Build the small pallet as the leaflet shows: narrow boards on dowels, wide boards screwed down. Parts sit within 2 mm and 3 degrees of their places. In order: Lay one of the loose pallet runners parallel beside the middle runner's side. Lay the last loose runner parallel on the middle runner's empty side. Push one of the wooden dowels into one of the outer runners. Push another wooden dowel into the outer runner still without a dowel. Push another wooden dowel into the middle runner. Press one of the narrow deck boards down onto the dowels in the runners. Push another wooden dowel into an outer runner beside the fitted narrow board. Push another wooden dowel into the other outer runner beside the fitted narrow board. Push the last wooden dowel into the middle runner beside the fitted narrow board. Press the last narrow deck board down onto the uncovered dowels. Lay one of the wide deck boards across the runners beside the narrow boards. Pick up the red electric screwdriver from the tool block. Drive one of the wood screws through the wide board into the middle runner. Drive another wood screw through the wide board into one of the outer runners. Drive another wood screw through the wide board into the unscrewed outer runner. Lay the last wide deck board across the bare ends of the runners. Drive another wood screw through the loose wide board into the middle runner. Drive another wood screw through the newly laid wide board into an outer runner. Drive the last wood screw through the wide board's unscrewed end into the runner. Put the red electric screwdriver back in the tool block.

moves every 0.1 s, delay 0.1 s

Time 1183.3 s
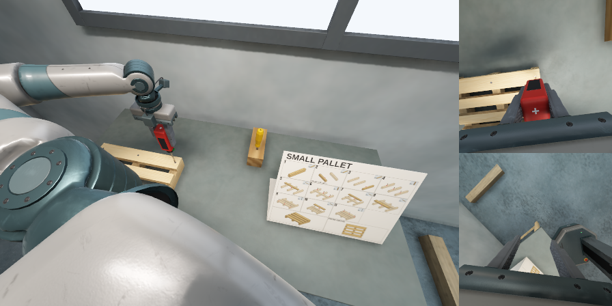C554 R661599226500600500412500452072e639547146 L437632361498600500598502479042e360554330 E537554

hold
hold
hold
L502496500
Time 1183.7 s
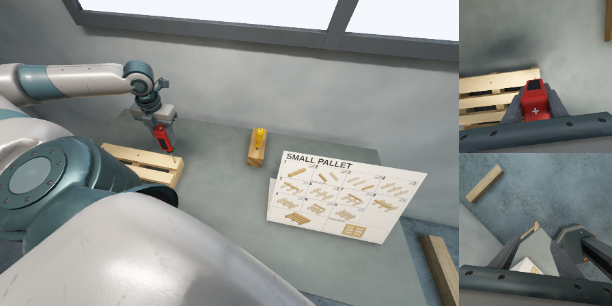C554 R661599226500600500412500452072e639547146 L437632362499600500598501480042e360554330 E537554

L507481502
L524473510
L542469518
L553474523
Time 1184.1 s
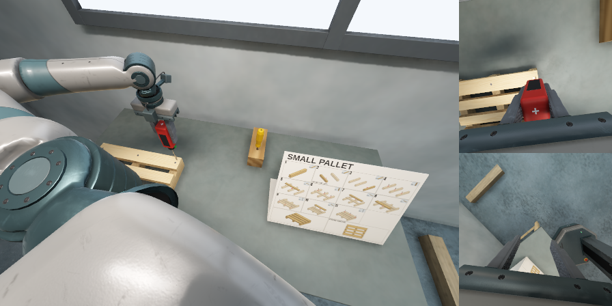C554 R661599225500600500412500452072e639547144 L442627362500600500597500478042e362553331 E537554

L559478526
L561480528
L561481529e556482553
L561481528e556482548
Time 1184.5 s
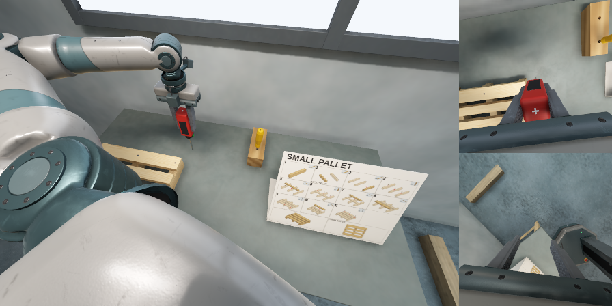C554 R661599225500600500412500452072e639547144 L458621370499600500597501478042e376549349 E537554

L561481528e559481544
L561481528e561482540
L562481529e562483536
L562480529e563483532
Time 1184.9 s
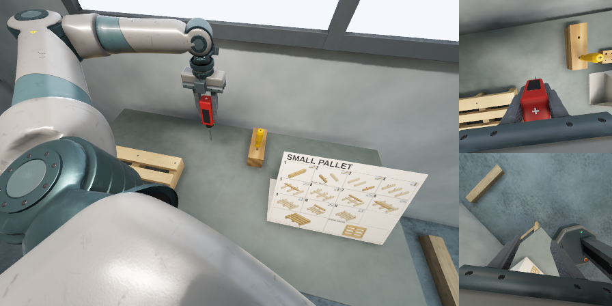C554 R660599225500600500412500452072e638547144 L480615381499600499597500478042e394544364 E537554

L561481529e561483527
L561483528
L562488527
L563497523
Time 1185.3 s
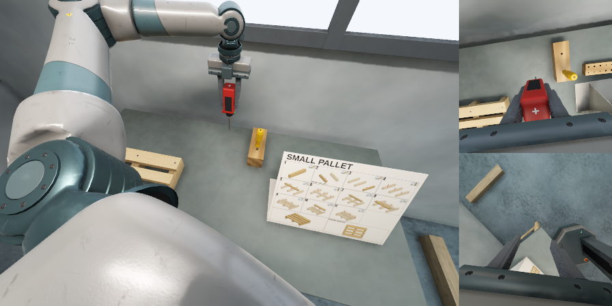C554 R660599225500600500412500452072e638547144 L500609390499600499597500478042e414538374 E537554

L563509520
L561522515
L557531512
L550534508e555516507
